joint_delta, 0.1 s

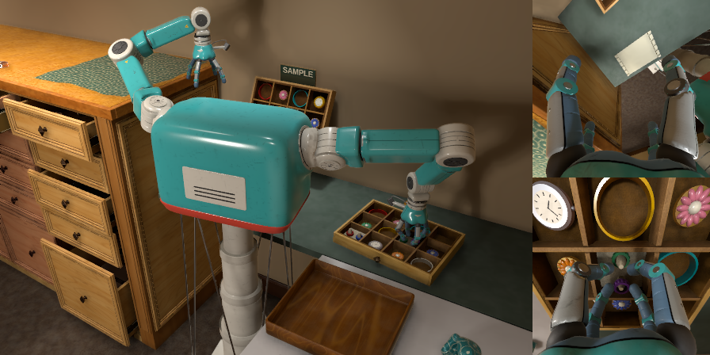R joints 36 100 -83 116 78 -42 94, 250 -514 44, 0 1 -100, 45 -90 -1, 35, tips 0 -22 122, 20 0 121, 0 26 123, -24 0 123. L joints 98 75 -59 106 -63 110 -31, 385 289 461, 0 0 -100, 0 -100 0, 126, tips 0 73 123, 73 0 123, 0 -73 123, -73 0 123. Torso joints 534. Base. Camera -1109 -564 1021, 80 33 -50, 37 -93 -2

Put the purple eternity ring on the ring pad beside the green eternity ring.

R495492498492493505503485t500500500i499500500m500494498r505500499 B500500500
